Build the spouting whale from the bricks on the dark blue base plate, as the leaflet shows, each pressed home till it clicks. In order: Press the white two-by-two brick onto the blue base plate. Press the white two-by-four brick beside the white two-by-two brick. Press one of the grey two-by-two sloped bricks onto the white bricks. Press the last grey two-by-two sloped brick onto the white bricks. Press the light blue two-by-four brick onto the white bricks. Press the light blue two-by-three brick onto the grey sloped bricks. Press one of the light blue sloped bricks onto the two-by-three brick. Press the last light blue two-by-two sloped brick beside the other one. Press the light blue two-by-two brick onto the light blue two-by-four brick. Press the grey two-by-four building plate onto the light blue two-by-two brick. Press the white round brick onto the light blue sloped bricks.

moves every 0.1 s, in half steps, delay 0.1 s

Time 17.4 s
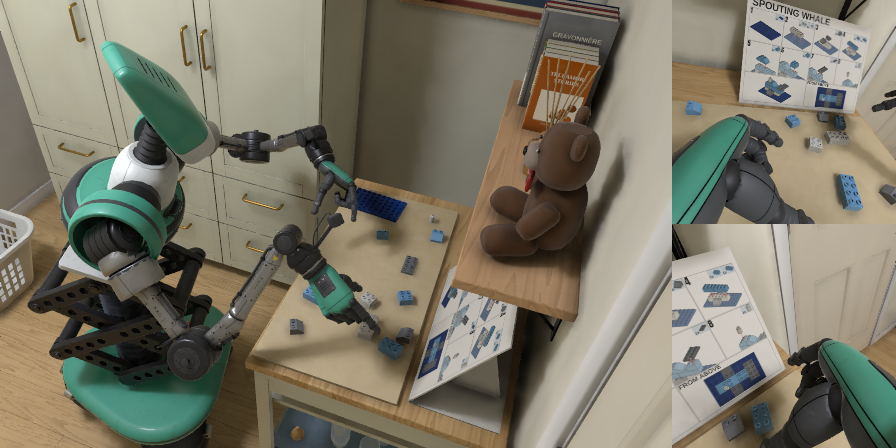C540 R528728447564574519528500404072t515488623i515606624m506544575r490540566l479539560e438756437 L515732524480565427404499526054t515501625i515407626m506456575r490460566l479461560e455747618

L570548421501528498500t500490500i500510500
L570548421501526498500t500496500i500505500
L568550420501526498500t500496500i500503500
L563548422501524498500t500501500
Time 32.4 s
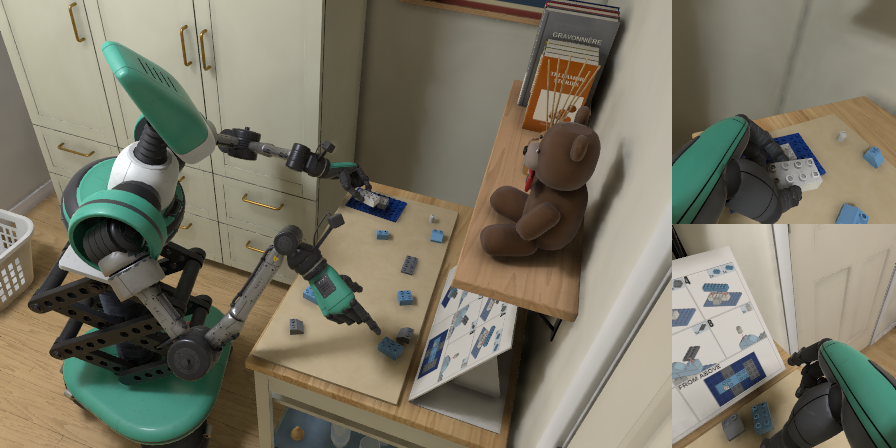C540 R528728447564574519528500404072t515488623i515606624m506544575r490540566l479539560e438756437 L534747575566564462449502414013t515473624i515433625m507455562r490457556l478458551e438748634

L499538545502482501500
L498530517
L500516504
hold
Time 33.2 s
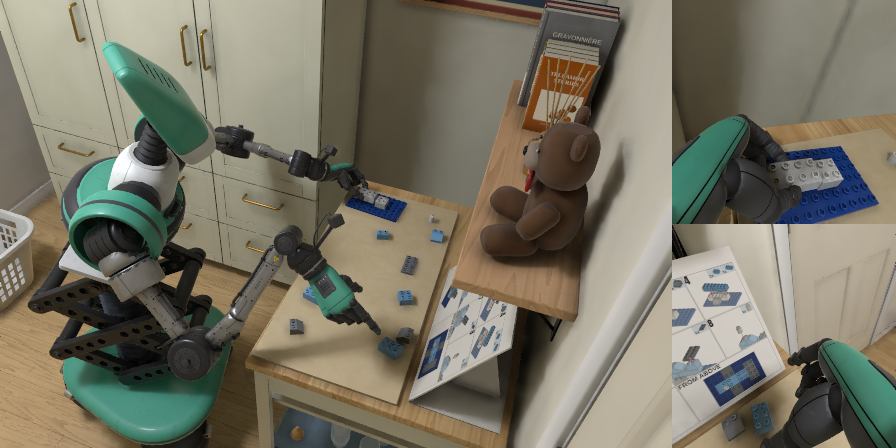C540 R529729447564575517526500403070t515489623i515604624m506544575r490540566l479539560e439755438 L534754584570565470459502409013t515473624i515433625m507455562r490457556l478458551e435749636

R535532527500534513500t500512501i500489501 L505504498
R545542535498546517500t500512500i500487500 L503504499
R551544537499550520500t500510500i500489500e564474594 L503506499
R551544535502550519500t500511500i500489500e558478627 L500508500
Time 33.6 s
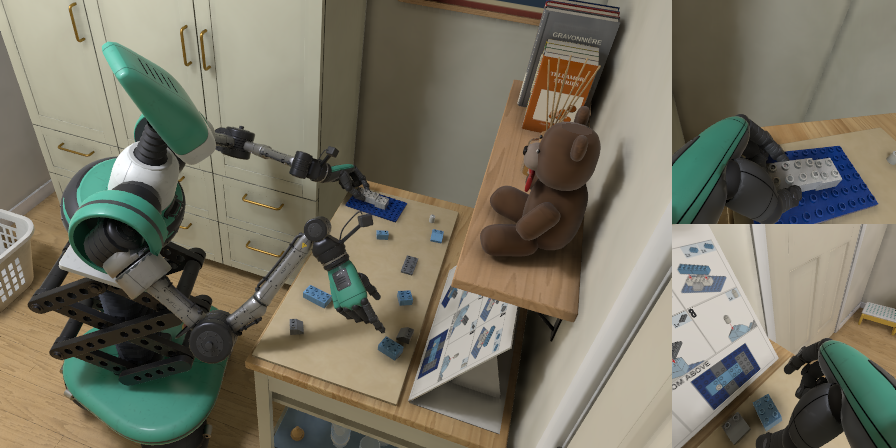C540 R538737453557582498496501400046t515505625i515587625m506544575r490540566l479539560e451751451 L535755584570565470459502409013t515473624i515433625m507455562r490457556l478458551e436750635

R551550537503548520500t500505500i500495500e553468633
R551554537503548520500t500499500i500499500e549442611 L498502499499500502500
R541544530502536514500t500503500i500498500e539436565
R527528518501522507500t500503500e525448526
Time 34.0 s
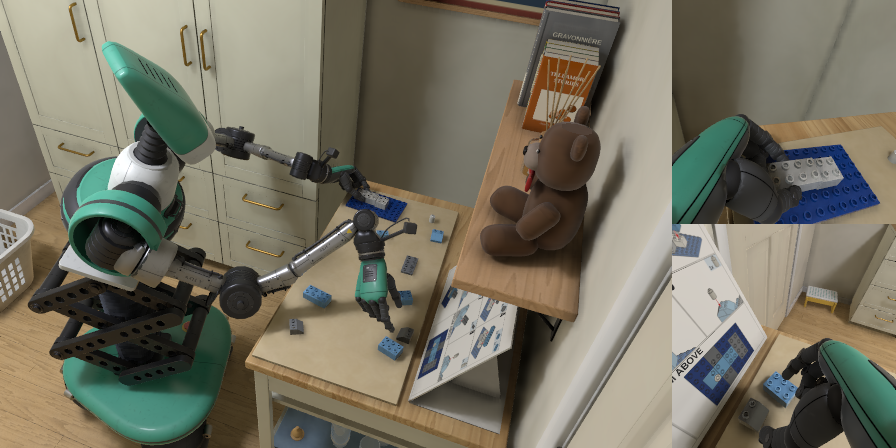C540 R547747460543589483464499407039t515509625i515582625m506544575r490540566l479539560e461740473 L535756584569565470459501409013t515473624i515433625m507455562r490457556l478458551e435750635

R512516506503512504500e512472506 L498500499500500500500
R504506500502504501500t500508499i500490499m500500499r500500499l500500499e504490500
Rt501522497i502477496m500500497r500500497l500500497
Rt499500500i500501500m500499500r499500500l501500500
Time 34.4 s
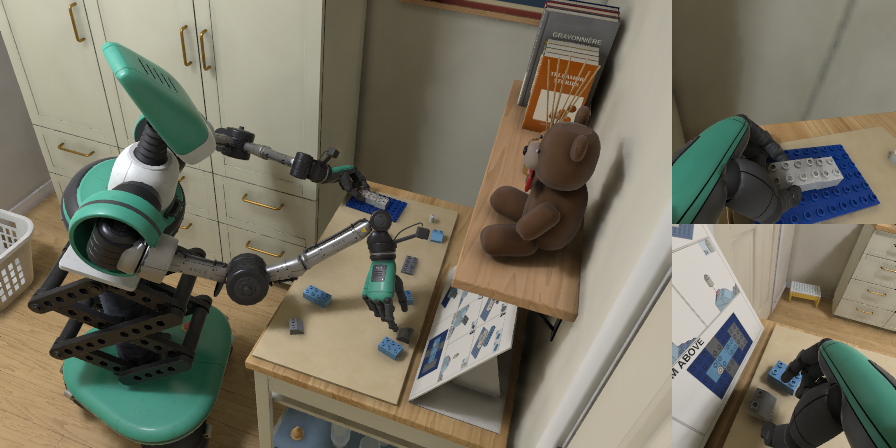C540 R549749460541589481459499409021t515521624i516569624m506544573r490540565l478539558e462736474 L535756584570565470459502409013t515473624i515433625m507455562r490457556l478458551e435750635

Ri499511501m500500501r500500501
Rt500488501l500500502
hold
hold
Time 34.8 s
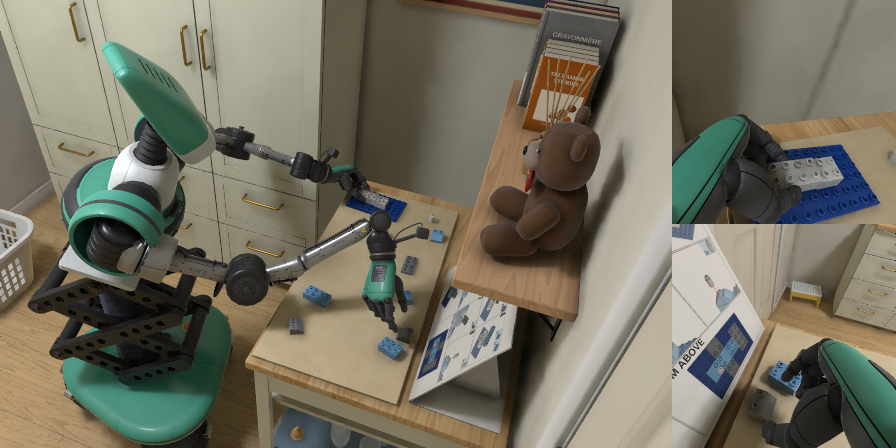C540 R549749460541589481459500409033t515513624i515580625m506544574r490540566l479539560e462737474 L535756584570565470459502409013t515473624i515433625m507455562r490457556l478458551e435750635

L500506500i509543477
L500514500501500498500
L498522499503500499500
L500530500
L500536500504500502500
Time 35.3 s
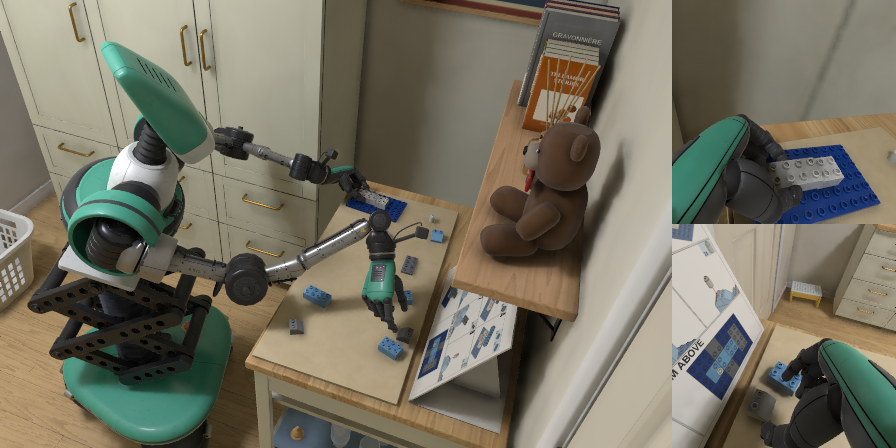C540 R549749460541589482459500409034t515513624i515580625m506544574r490540566l478539560e462737474 L535757584571564470459503409013t517473624i515433625m507455562r490457556l478458551e434750635

L500538500t503460481i508542478
L503538499
hold
hold
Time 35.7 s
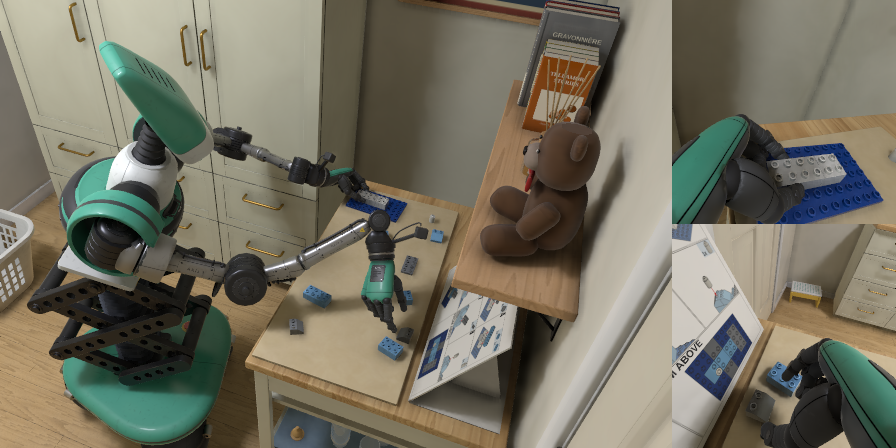C540 R548749460541589482459500409034t515513624i515580625m506544574r490540566l478539560e462737474 L535758584572563471458506409013t519472624i516433625m507455562r490457556l478458551e434751635

hold
hold
R508500502
R510502503
hold
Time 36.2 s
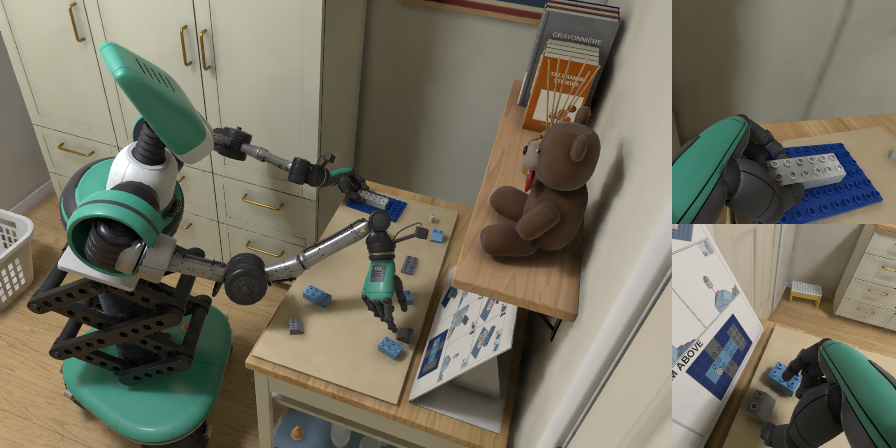C540 R549749460541589482459500409034t515513624i515580625m506544574r490540566l478539560e462736474 L535758584572563471458506409013t519472624i516433625m507455562r490457556l478458551e434751635

R505502503
R505500503
hold
R507506499500500500500t500506500i500496500 L504528502t500473490i504530488
R513518493501502498500t500507500i500495500e500498491 L504516500t500493499i501508499
R517532489i500495500e500498487 L503506499t500501500i500499500
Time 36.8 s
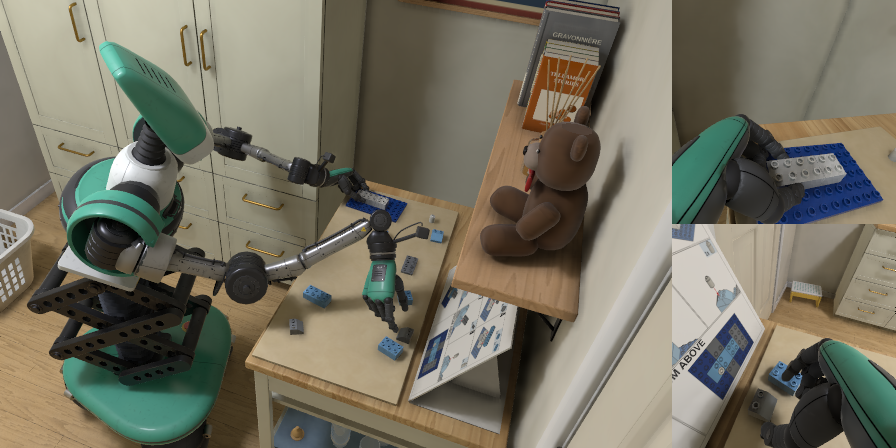C540 R549750460541589482459500409030t515516624i515578625m506544574r490540566l478539560e462736474 L535758584572563471458506409013t519473624i515433625m507455562r490457556l478458551e434751635

R519536489t500504500i500495500e501496489 L502500501t501501500i501498500
R518534491t500504500i500495500e501492494 L503496499t500501500i500498500
R512524495i500495500e502490496 L500494500t500501500i500498500
R506516496t500504500i500495500e500494496 L499490502t499507500i500493500m500501503r500501502l500501501
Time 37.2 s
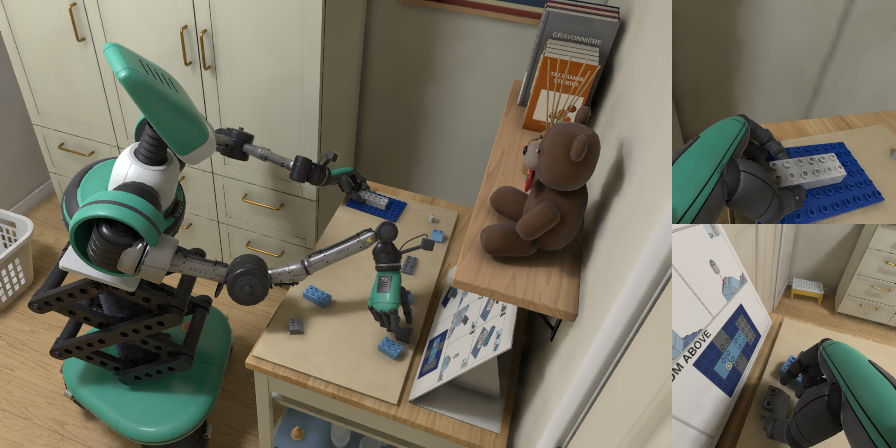C540 R553757458541589481459500409021t516522624i515572625m506544574r490540566l478539560e463734473 L535758584570565471459504409018t519475624i516430626m507455562r490457556l478458551e435751635

Rt500504500i500495500e499498497 L498478508t497512500i499489500m500501506r500503503l501503503
Rt500504500i500495500 L496464521t497511500i499490500r500502506l501502505
R500502500t500502500i500498500 L493448544497500496500m500500506r500501504e484462535
Rt501518495i502482495m500500498r500500498l500500498 L490442563496500495500t498503500m500500506l500500502e470448550
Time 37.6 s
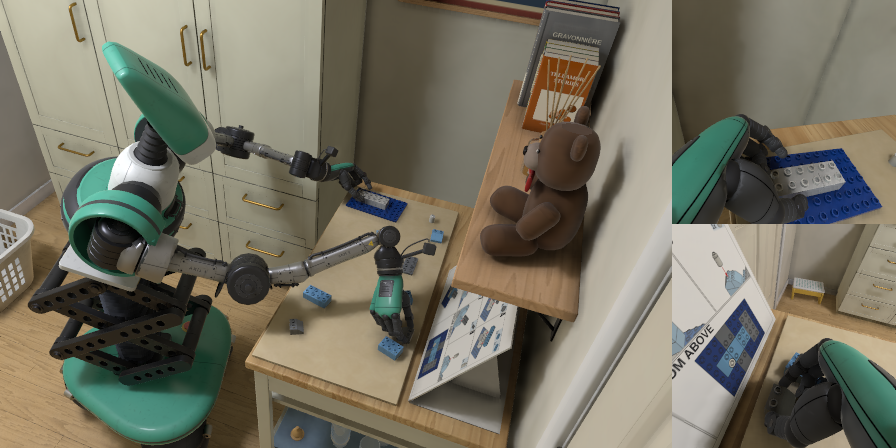C540 R554758457542589481459500409017t516525625i515568626m506544574r490540566l478539560e463734472 L534752587570565471459504409034t517487624i516419626m507456568r490460561l479461555e434746638

Rt503534487i505468486m500500497r500500497l501500497 L488440572496500495500r500500502l500500502e459442553
Rt504541481i507460480m500500497r500500497 L487444577496500495500t499500500e450434553
Ri507461480m500500497r500500497l501501497 L486448580496498495500m500500501r500500502e443420554
Rt505541481i507460479m500500497r500500497 L487454577496498495500r500500502l500500502
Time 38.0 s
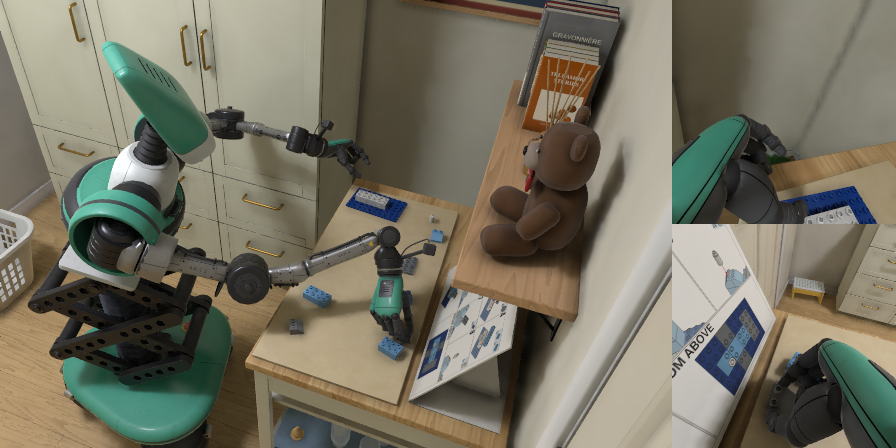C540 R554759458542589482459500409013t515527624i516567625m506544571r490540563l479539557e463734472 L532739602573561469459503409036t515488624i516418626m507456573r490460563l478461557e423732650

Rt505540481m500500497r500500497l500500498 L489468560495500497500r500500502
Rm500500497r500500497l500500498 L493478544496500498500r500500502e461432523
L494482533498500499500e474492507
Rm500500497r500501497l500501498 L495486536499500497500e477542497
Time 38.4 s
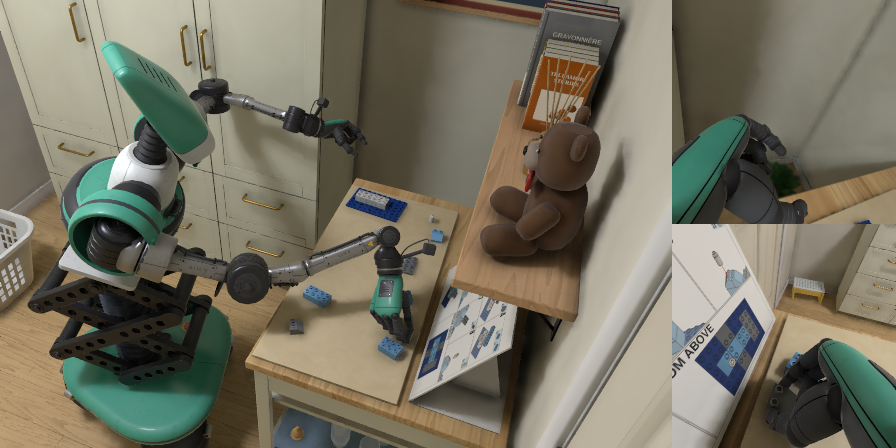C540 R554758458542589482459500409013t515527624i515567625m506544567r490540559l479540554e463734472 L530733614574559468459501409035t515488624i515418626m507456574r490460565l478461559e415720655

L494492538499500497500e477554493
Rm500500497l500501498 L494502533498500499500
Rm500501498r499501499 L496504521
hold
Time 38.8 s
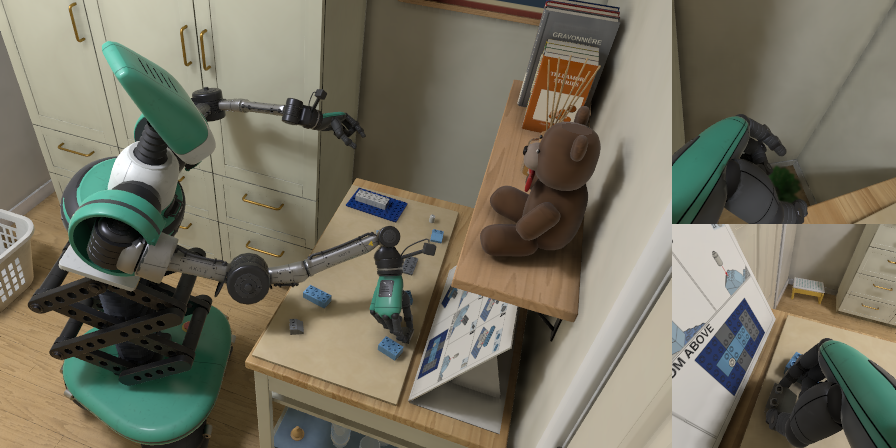C540 R554758457542589481459500409013t515528624i515567625m506544564r491541557l478541552e463734472 L529732621575557466459500409035t515488624i515418626m507456574r490460566l478461559e411729653

L499500502501498498500
Rr500502499
hold
hold
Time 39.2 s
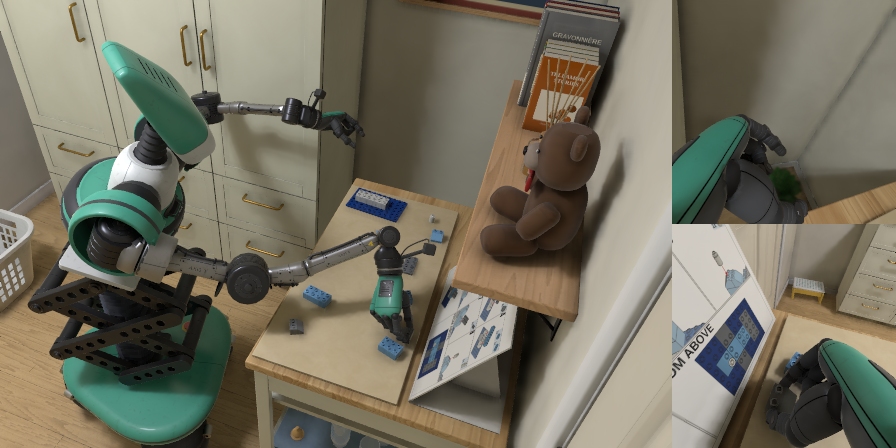C540 R554758458542589481459500409013t515528624i515567625m506545563r490542556l478541551e463734472 L529732621575557467460500408035t515488624i515418626m507456574r490460566l478461559e410730653

R500490504500498500500
R502472514501494498500
R498460539501484498500
R490460571500472500500
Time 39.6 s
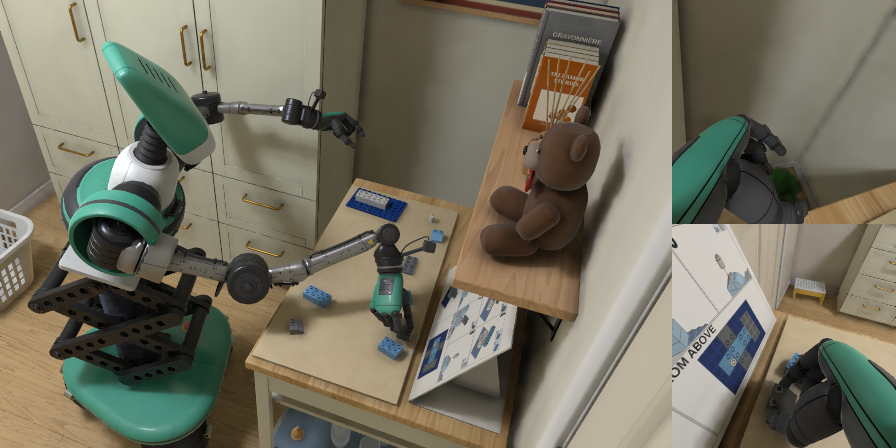C540 R554755460543589483462501408013t515528624i515567625m506545563r490543556l478541551e463734473 L529732621575557467460500408035t515488624i515418626m507456574r490460566l478461559e410730653

R485468591500464500500e490526502
R483478599498460499500e490524497 L500500500
R483486599498460499500e489522503
R484488602500460500500e493514505
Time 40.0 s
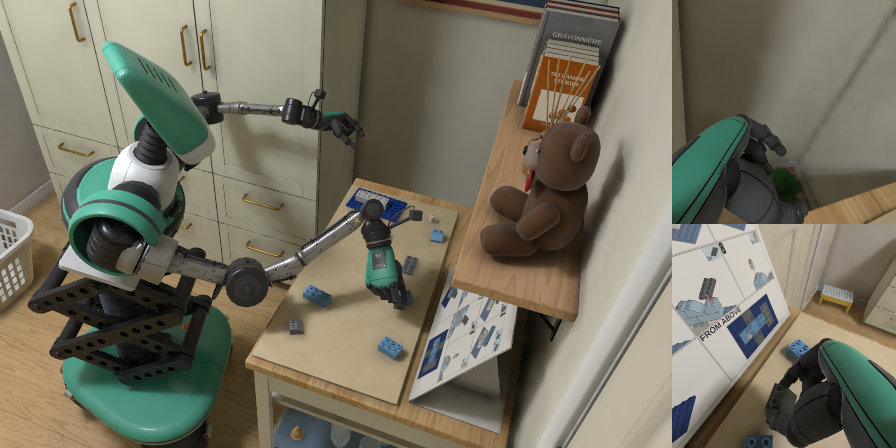C540 R551749479546589494487500401013t515528624i515567625m506545563r490543556l478541551e461739473 L529732621575557467460500408035t515488624i515418626m507456574r490460566l478461559e411730653

R484490602500458500500e495508504
R484494602500458500500e497506505
R484494602503458499500e500500504
R485496603503458499500e506490501
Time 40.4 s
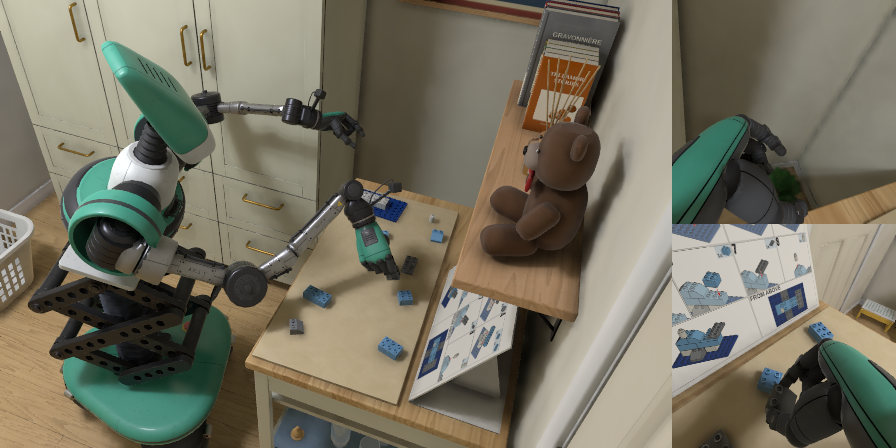C540 R547748502546589508517500401013t515528624i515567625m506545563r490543556l478541551e460740475 L529732621575557467460500408035t515488624i515418626m507456574r490460566l478461559e411730653

R485496603500460500500e508484502
R485498603500460500500e509480505
R485498603501458498500e509476505
R484498602501458498500e512468504
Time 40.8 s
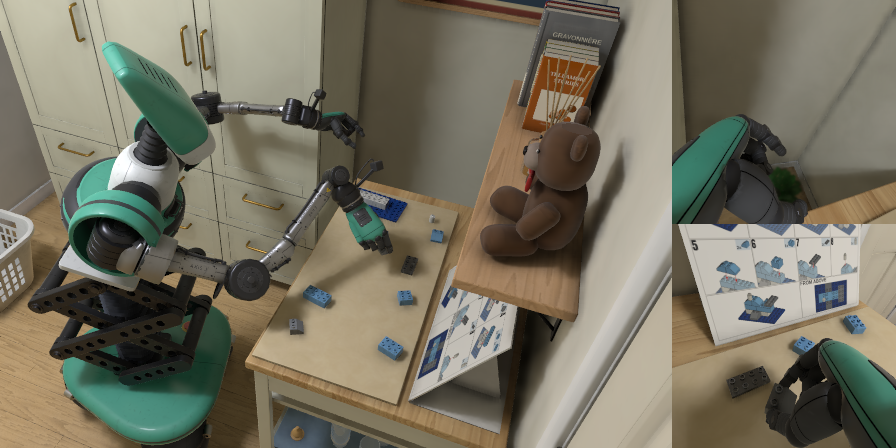C540 R544747524542589521545500411013t515528624i515567625m506545563r490543556l478541551e462736476 L529732621575557467460500408035t515488624i515418626m507456574r490460566l478461559e411730653

R483502604502458501500e513460505
R485504603502458501500e516454508
R487504604500458500500e513450514
R485504603501458498500e511448519
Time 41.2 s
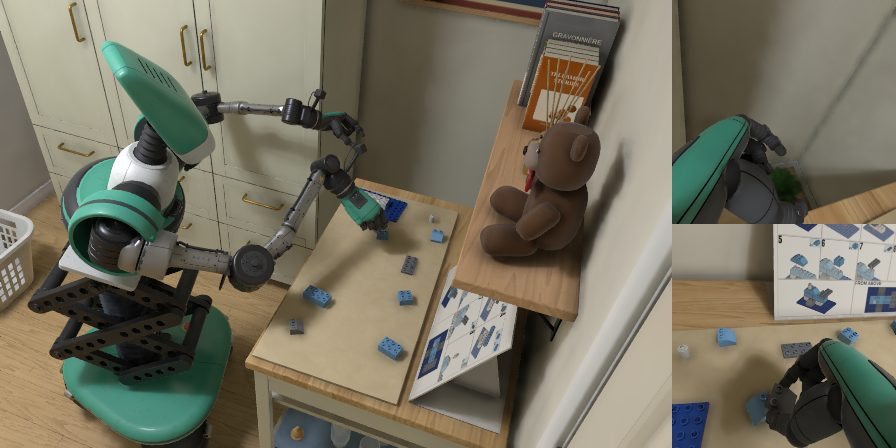C540 R541748546534589532570499428013t515528624i515567625m506545563r490543556l478541551e465727478 L529732621575557467460500408035t515488624i515418626m507456574r490460566l478461559e411730653

R485506603503460499500e507448526
R485512603503460499500e505450534
R488516584502466501500e502460530
R493516553502478501500e501472521
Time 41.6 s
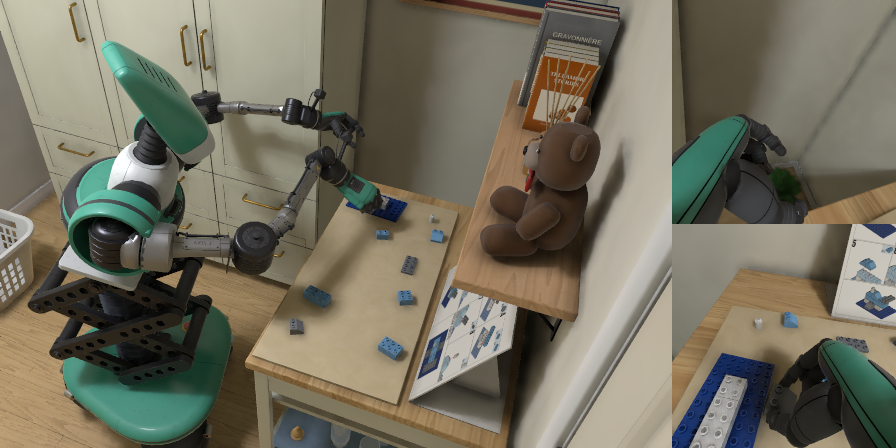C540 R537751568523589540587499451013t515528624i515567625m506545563r490543556l478541551e466717485 L529732621575557467460500408035t515488624i515418626m507456574r490460566l478461559e411730653

R498510526503488499500e500484509
R501502507501496498500
hold
hold
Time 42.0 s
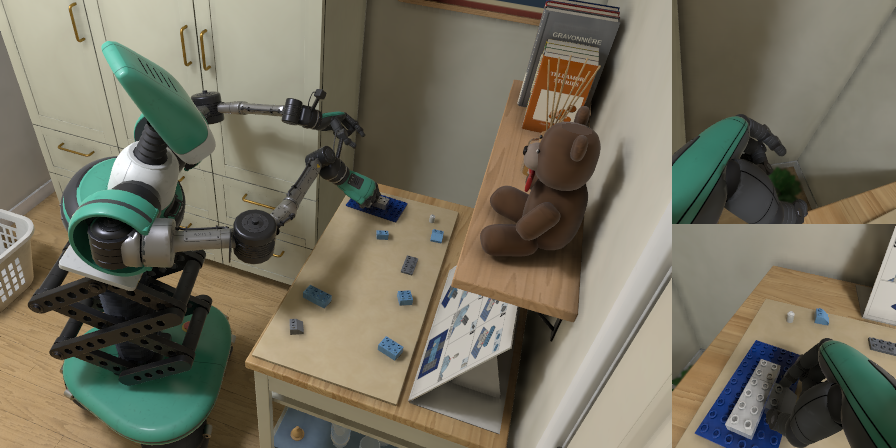C540 R536753573520588542591499458013t515528624i515567625m506545563r490543556l478541551e466715486 L529732621575557467460500408035t515488624i515418626m507456574r490460566l478461559e411730653

hold
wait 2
R496498500
R494498499
hold
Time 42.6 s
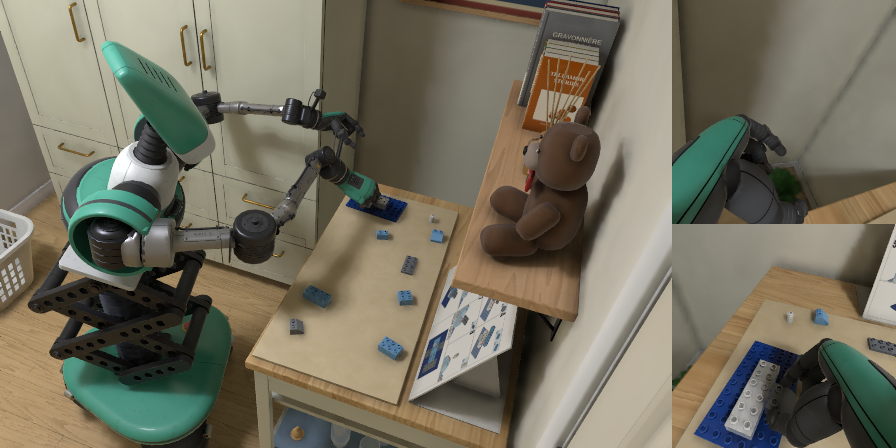C540 R536753573520588542591499458013t515528624i515567625m506545563r490543556l478541551e466715486 L529732621575557467460500408035t515488624i515418626m507456574r490460566l478461559e411730653

R498498499
hold
hold
R509508500499502502500
R515516501496502503500
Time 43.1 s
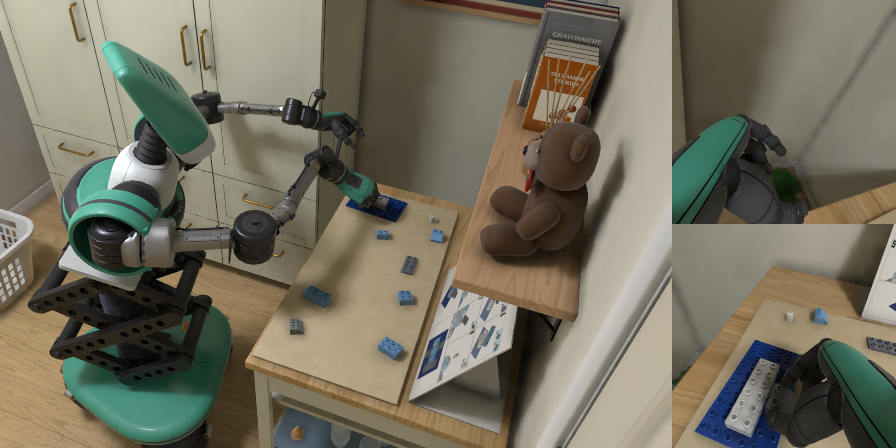C540 R536753573520589542591499458013t515528624i515567625m506545563r490543556l478541551e466715486 L529732621575557467460500408035t515488624i515418626m507456574r490460566l478461559e411730653

R513516502496502503500
R504512500
R500510500
R499508502
